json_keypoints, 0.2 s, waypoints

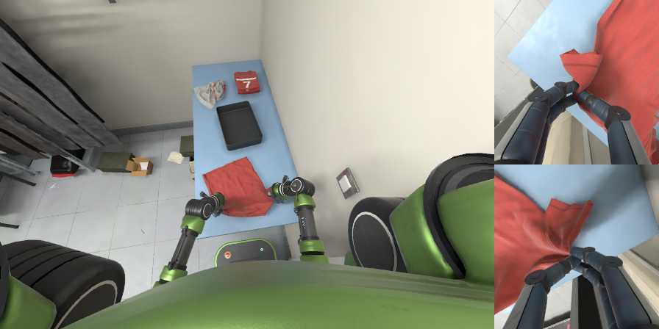R 344 -193 931, 0 0 -100, -47 -88 0, 0, tips 0 -2 142, 12 -1 144, -12 -3 145. L 333 94 930, 0 0 -100, 71 -71 0, 0, tips 0 8 145, 12 -5 147, -12 -5 147. Base. Head -8 62. Camera 95 -9 1818, 46 -7 -88, -14 -99 0
{"right": {"points": [343.5, -193.1, 1051.0, 348.5, -184.1, 931.0, 339.1, -201.8, 931.0], "thumb": [0.0, -1.7, 141.9], "index": [11.5, -0.9, 144.5], "middle": [-11.5, -3.0, 144.9]}, "left": {"points": [333.1, 93.1, 1050.0, 340.2, 86.5, 930.0, 326.1, 100.6, 930.0], "thumb": [0.0, 7.8, 145.1], "index": [11.5, -4.9, 146.9], "middle": [-11.5, -4.9, 146.6]}, "base": [0.0, 0.0, 0.000], "head": [-0.141, 1.083]}

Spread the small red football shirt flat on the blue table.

{"right": {"points": [341.8, -203.4, 1071.3, 347.3, -194.7, 951.3, 337.0, -212.0, 951.3], "thumb": [0.0, 20.7, 127.3], "index": [11.5, -19.5, 133.0], "middle": [-11.5, -22.2, 132.5]}, "left": {"points": [344.3, 84.9, 1065.7, 351.2, 78.4, 945.7, 337.1, 92.5, 945.7], "thumb": [0.0, -21.8, 126.0], "index": [11.5, 19.3, 132.6], "middle": [-11.5, 18.3, 133.2]}}
